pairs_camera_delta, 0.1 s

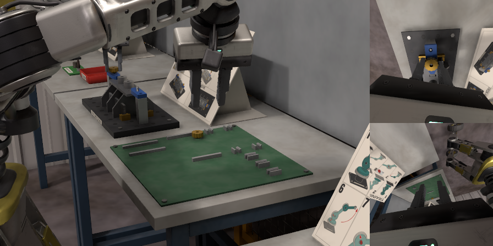R 37 -41 961, -4 75 67, -99 8 -14, 30. L -233 -181 1982, 4 95 31, 99 -7 9, 31. Base. Camera 1395, -4 -95 -32

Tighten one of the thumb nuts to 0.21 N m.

R: position x=+0 y=+0 z=+0 | L: position x=+0 y=-1 z=+0 rotation rx=+1.0 ry=+24.2 rz=+8.1 grip=-31 | base forward=+0 left=+0 turn_left=+0.0
